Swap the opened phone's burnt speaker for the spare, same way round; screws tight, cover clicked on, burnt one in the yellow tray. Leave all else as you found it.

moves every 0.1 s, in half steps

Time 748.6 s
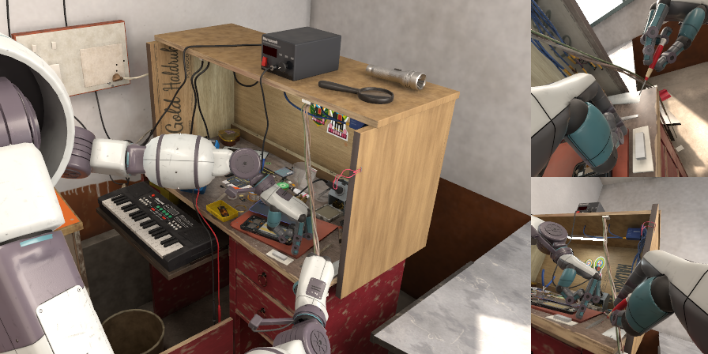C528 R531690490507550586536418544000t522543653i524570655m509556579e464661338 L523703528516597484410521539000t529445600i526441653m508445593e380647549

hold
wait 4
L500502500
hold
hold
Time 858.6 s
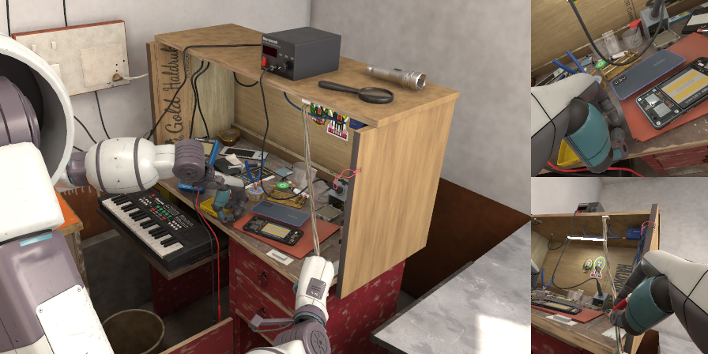C528 R531690490507550586536418544000t522543653i525570655m509556579e464661338 L480707569509599493440500420000t524455633i527428636m509446593e344657544

L489496509i500501499
hold
hold
L500500500
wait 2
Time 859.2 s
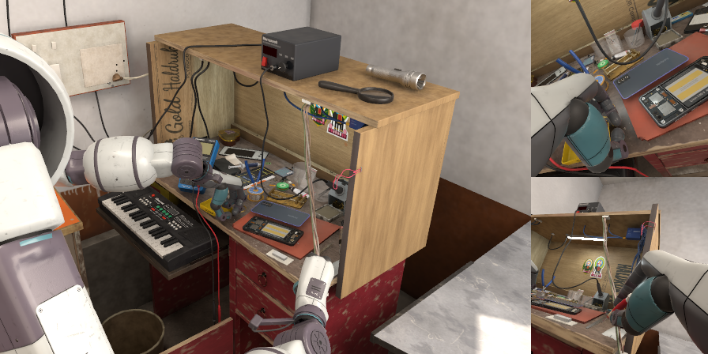C528 R531690490507550586536418544000t522543653i525570655m509556579e464661338 L479707570509599493440500420000t524455633i527428635m509446593e343656545

L500494500500512500500
L502486499500524500500
L501486502503532501500
L500494500501534502500
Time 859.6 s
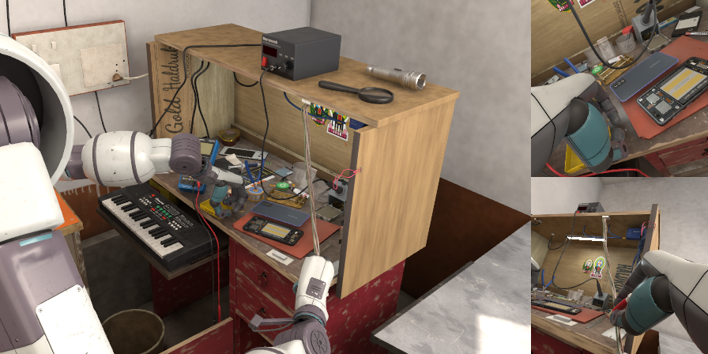C528 R531690490507550586536418544000t522543653i525570655m509556579e464661338 L480705570509599492432500426000t524455633i527428635m509446593e341653549

L497500499501536502500
L498496501500536500500e485464536
L497498502500536500500
L497498502500534500500
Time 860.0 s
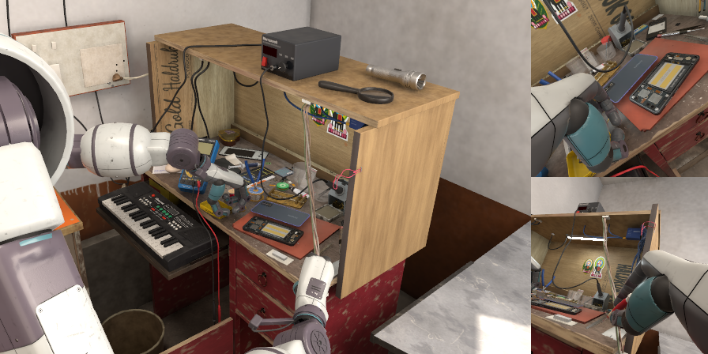C528 R531690490507550586536418544000t522543653i525570655m509556579e464661338 L479705570505600492414500448000t524455633i527428635m509446593e339646555

L498500501500522500500
hold
hold
hold
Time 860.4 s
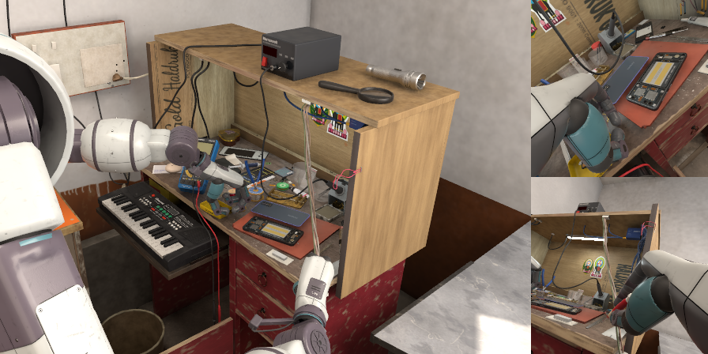C528 R531690490507550586536418544000t522543653i525570655m509556579e464661338 L479705570504600492410500457000t524455633i527428635m509446593e338644558

L506502498
L515504497
L513508498500502500500
L506508498
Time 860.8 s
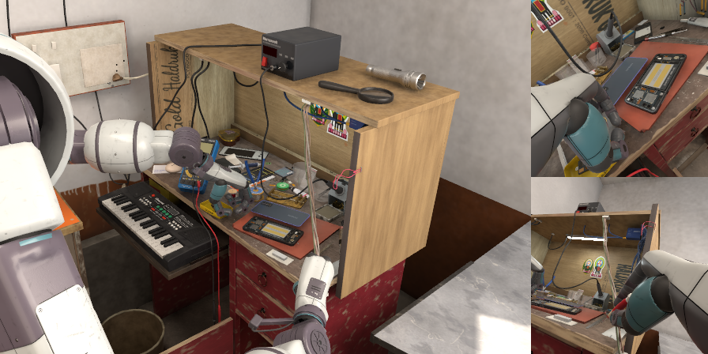C528 R531690490507550586536418544000t522543653i525570655m509556579e464661338 L481705570504600492410500457000t524455633i527428635m509446593e340645557

L500510500
L500508500
L500506500
hold
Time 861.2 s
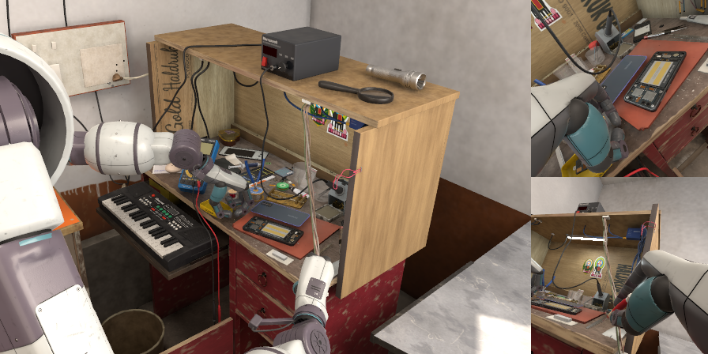C528 R531690490507550586536418544000t522543653i525570655m509556579e464661338 L481707570504600492410500457000t524455633i527428635m509446593e340645557

hold
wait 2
L500502500
L500504500
L500506500
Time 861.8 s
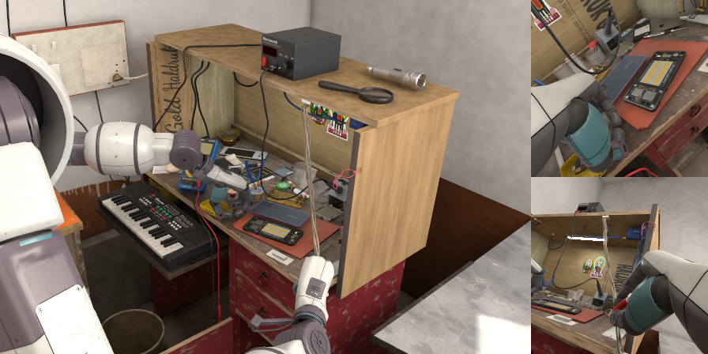C528 R531690490507550586536418544000t522543653i525570655m509556579e464661338 L481707570504600492410500457000t524455633i527428635m509446593e340645557

hold
L500500500
hold
hold
hold
